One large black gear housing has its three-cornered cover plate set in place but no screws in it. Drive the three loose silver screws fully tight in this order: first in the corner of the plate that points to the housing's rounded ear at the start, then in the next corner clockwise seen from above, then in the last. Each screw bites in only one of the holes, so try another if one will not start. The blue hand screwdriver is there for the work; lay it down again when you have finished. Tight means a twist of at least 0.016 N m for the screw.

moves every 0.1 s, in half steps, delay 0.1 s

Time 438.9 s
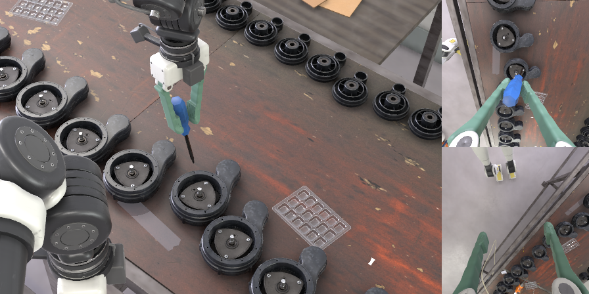C550 R469708354500600500489500599124e462626282 L492753480504600494581500559022e419648473

L509504548532594500500
L513506549532594506500
L515510551535594512500
L519512551535594516500
L521516549535592520500
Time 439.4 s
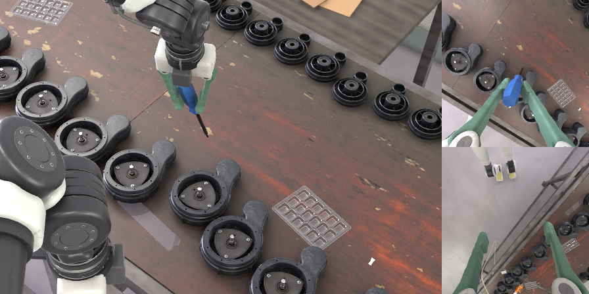C550 R468708354500600500489500599124e462626282 L496755495505597524593504463022e428641463

L525516547535588526500
L526518543534584530500e552514461
L530520538532580532500e539532484
L532522536530578536500e536548496
L532524534532576540500e534558500
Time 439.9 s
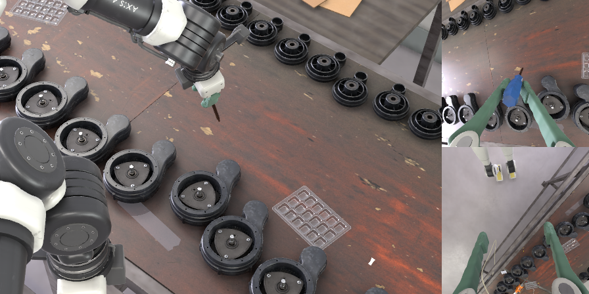C550 R468708354500600500489500599124e462626282 L504760507506588548533544416022e441647455

L534526530530572544500e536566498
L533528524531568546500e532572500
L533530520529566549500e530574498
L531534518527562551500e530580496
Re500502500 L533534516525558551500e524584495
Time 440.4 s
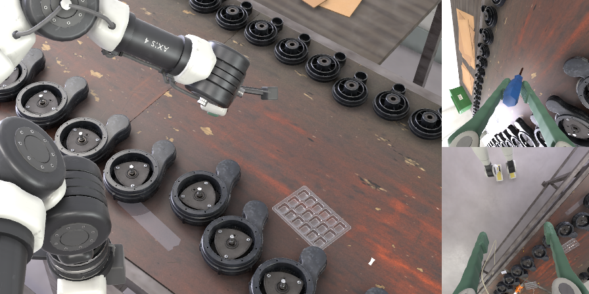C550 R468708354500600500489500599124e462626282 L512767513506576565463562431022e448662455

L529536512523552549500e518588497
L529530511520546545500e514584495
L522532509520542545500e510586493
L516522507514530533500e502560496
hold
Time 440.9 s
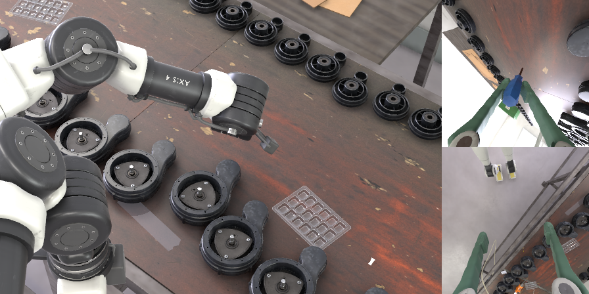C550 R469708354500600500489500599124e462626282 L520777516506564576415544470022e453686453

hold
hold
L500512498
L502524496500500498500e500522500
L511528489494504496500e491516511
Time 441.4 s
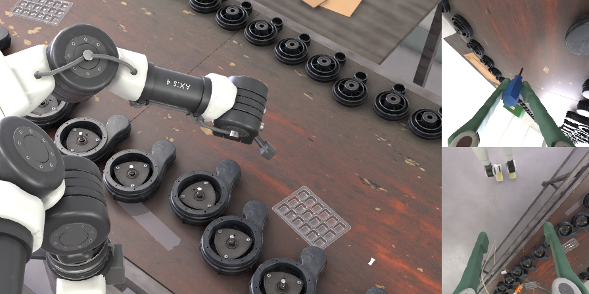C550 R468708354500600500489500599124e462626282 L520779516507564577413542473022e453690452

L519528481484508493500
L521530479480510493500
L521530479478510493500
L523534481478510493500
L523536487478510493500
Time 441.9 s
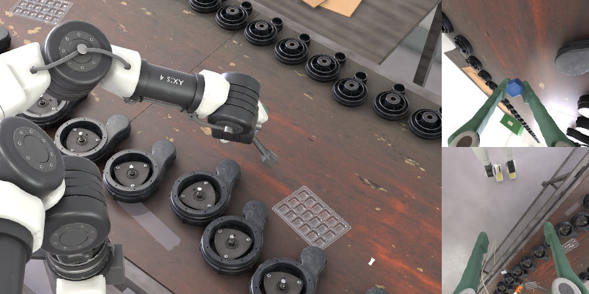C550 R468708354500600500489500599124e462626282 L525787511516574565414542472022e451692456

L523538489478512493500
L522536491478512491500
L520534493479510491500e487506513
L518534495482508493500e498506500
L516530497484508495500e502506496
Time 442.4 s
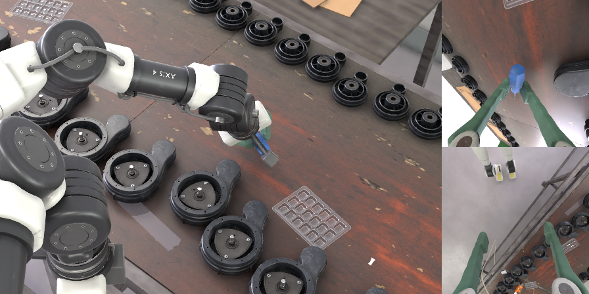C550 R468708354500600500489500599124e462626282 L531797508526584548414543472022e447694459

L514526499486508495500e502506498
L512520501488506495500e504504496
L508516502492504496500e502502494
L504508502496502498500e502502496
hold
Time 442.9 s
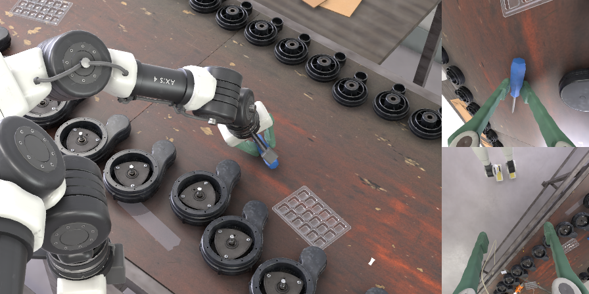C550 R468708354500600500489500599124e462626282 L534803508531588536414542472022e449696457

hold
hold
L500498498500500500522
hold
L500498500
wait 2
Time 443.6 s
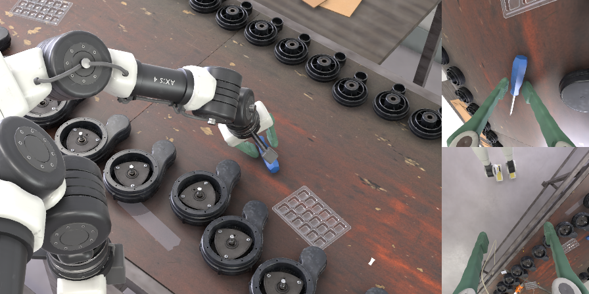C550 R468708354500600500489500599124e462626282 L535802508532588536414543472037e449696457

hold
hold
hold
L492494494
L483470483
L475442477
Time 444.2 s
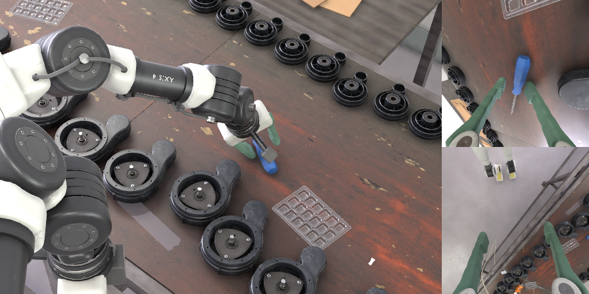C550 R469708354500600500489500599124e462626282 L534801507531588536414542472044e448694458

L469428476
L465424478
L463424478e450438537
L465424478
L465424478
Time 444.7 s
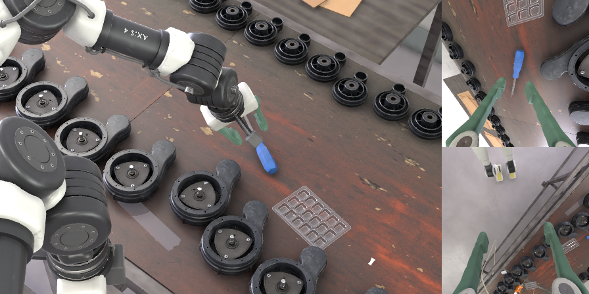C550 R468708354500600500489500599124e462626282 L524779500532587537414543473044e435672471

L473440481
L486472493498500502500
hold
hold
hold
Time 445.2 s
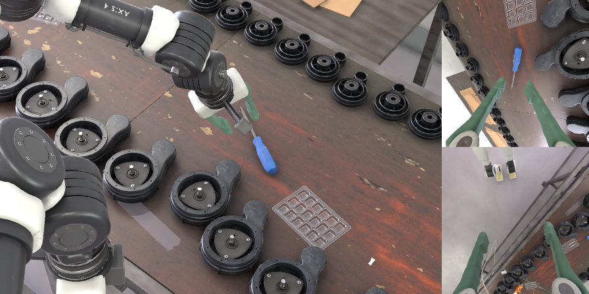C550 R468708354500600500489500599124e462626282 L520771498532588536414542472044e430667473

hold
hold
hold
hold
hold
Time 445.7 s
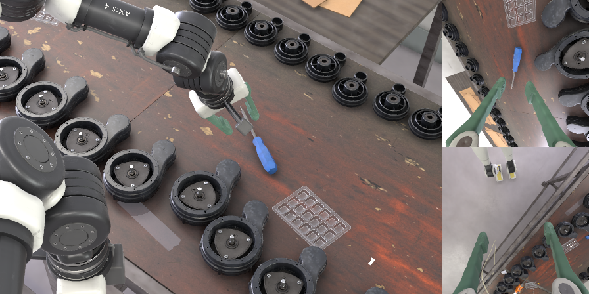C550 R468708354500600500489500599124e462626282 L520771498532588536414542472044e430667473

hold
hold
hold
hold
hold
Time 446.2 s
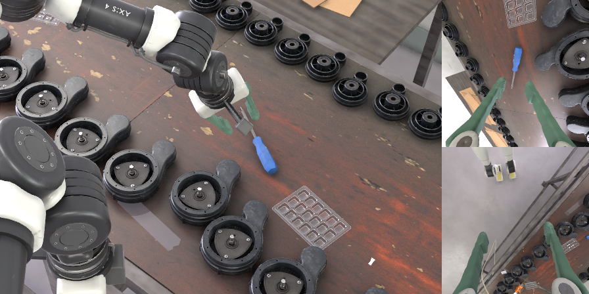C550 R468708354500600500489500599124e462626282 L520771498532588536414542472044e430667473

hold
hold
hold
hold
hold
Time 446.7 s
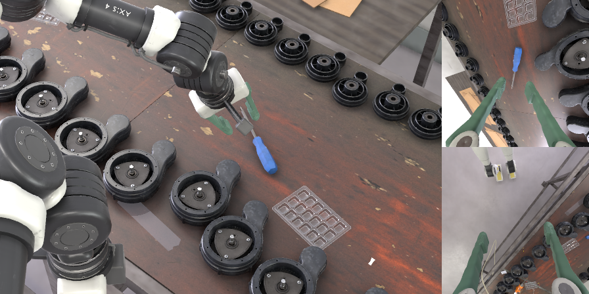C550 R468708354500600500489500599124e462626282 L520771498531588536414542472044e430667473

done
